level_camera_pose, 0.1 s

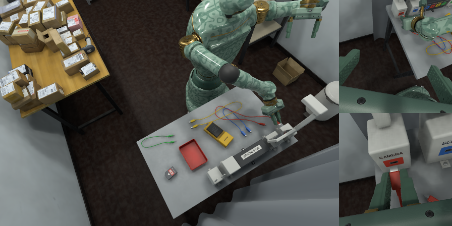R 506 1051 418, 37 65 -66, -88 1 -48, 16. L 577 741 752, -7 75 -66, -100 -3 6, 110. Base. Camera 1104, -10 90 43, 99 11 0
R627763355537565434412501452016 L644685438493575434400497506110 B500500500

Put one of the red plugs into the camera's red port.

R625767358534568435412500453007
